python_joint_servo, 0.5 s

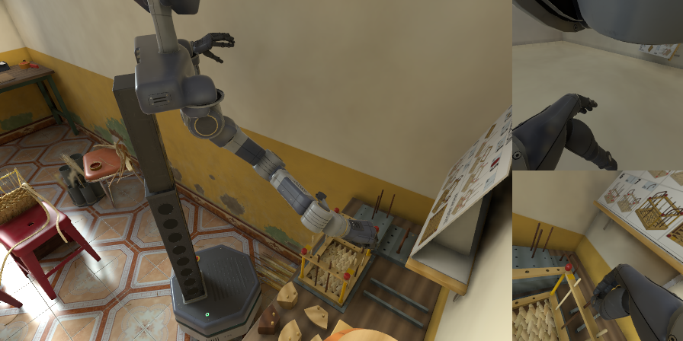R joints 7 41 78 82 12 -75 -71, 470 -531 213, 29 -1 -96, 92 -28 28, 0, tips 16 44 122, 16 61 126, 4 50 123, -10 40 66, -21 39 59. L joints 91 33 6 135 118 -94 -41, 280 317 601, 89 -2 -45, -35 58 -73, 96, tips 15 12 123, 21 -106 124, 4 -106 125, -13 -107 122, -28 -104 102. Torso joints 764. Base. Camera -6 -992 980, 23 76 -62, 95 -32 -5
right.servo_j([0.119, 0.711, 1.357, 1.434, 0.202, -1.312, -1.237])
right.gripper.move(0.000)
right.move_thumb(0.016, 0.044, 0.122)
right.move_index(0.016, 0.061, 0.126)
right.move_middle(0.004, 0.050, 0.123)
right.move_ring(-0.010, 0.040, 0.066)
right.move_little(-0.021, 0.039, 0.059)
left.servo_j([1.594, 0.575, 0.104, 2.350, 2.056, -1.638, -0.711])
left.gripper.move(0.096)
left.move_thumb(0.015, 0.012, 0.123)
left.move_index(0.021, -0.106, 0.124)
left.move_middle(0.004, -0.106, 0.125)
left.move_ring(-0.013, -0.107, 0.122)
left.move_little(-0.028, -0.104, 0.102)
torso.move(0.764)
base.move(0.000, 0.000, 0.000)

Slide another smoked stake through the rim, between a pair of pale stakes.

right.servo_j([0.124, 0.681, 1.369, 1.376, 0.238, -1.258, -1.271])
right.move_thumb(0.017, 0.046, 0.121)
right.move_index(0.016, 0.060, 0.126)
right.move_middle(0.005, 0.050, 0.122)
